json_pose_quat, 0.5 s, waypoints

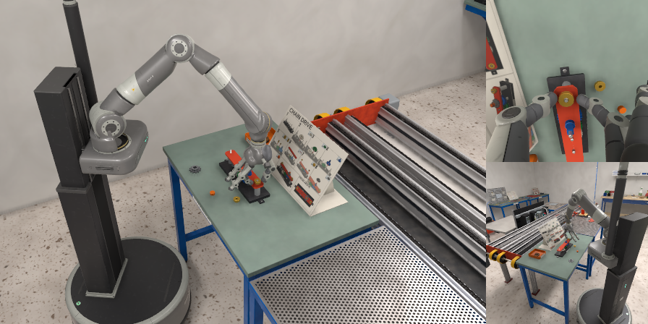R 629 46 98, 0 0 -100, -92 -39 0, 34, tips 0 -30 176, 30 121 161, 0 28 178, -30 118 163. Base. Camera 704 -1501 1352, -7 80 -60, 100 9 0
{"arm": {"position": [0.629, 0.046, 0.098], "rotation": [0.000, -0.833, 0.553, 0.000], "gripper": 0.034, "thumb": [0.000, -0.030, 0.176], "index": [0.030, 0.121, 0.161], "middle": [0.000, 0.028, 0.178], "ring": [-0.030, 0.118, 0.163]}, "base": [0.000, 0.000, 0.000]}

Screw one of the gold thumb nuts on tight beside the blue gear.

{"arm": {"rotation": [0.000, -1.000, 0.031, 0.000], "gripper": 0.035, "index": [0.030, 0.124, 0.157], "ring": [-0.030, 0.124, 0.157]}}
